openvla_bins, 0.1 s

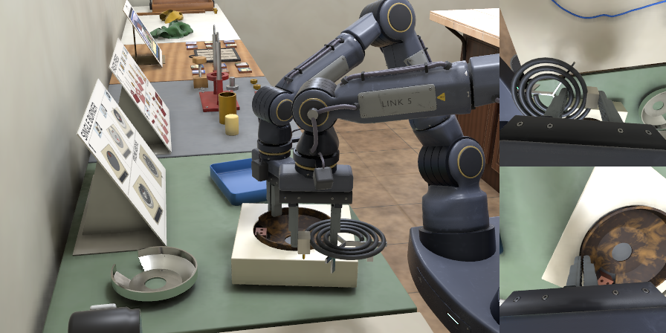R 52 88 1277, 2 92 39, 49 33 -81, 2. L 103 115 988, 2 92 39, -100 -1 7, 51. Base. Camera 653, -2 -92 -39

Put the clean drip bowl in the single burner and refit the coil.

127 121 124 128 128 128 1 128 128 128 128 128 128 95 128 128 128
